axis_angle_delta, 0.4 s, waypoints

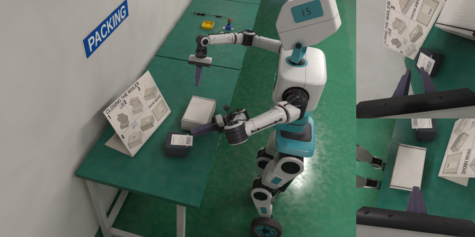R 570 -110 179, 0 31 -95, 100 0 0, 0. L 492 261 144, 86 29 -42, -26 -46 -85, 32. Base. Camera 242 1422 1341, 21 -70 -68, -96 -28 0

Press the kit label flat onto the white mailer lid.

right position: 0.0 0.0 0.0; rotation: 0.91 0.02 -0.41 0.5; gripper: 0.0
left position: -2.7 -1.2 -3.9; rotation: 0.83 -0.19 -0.52 25.4
base: 0.0 0.0 0.0
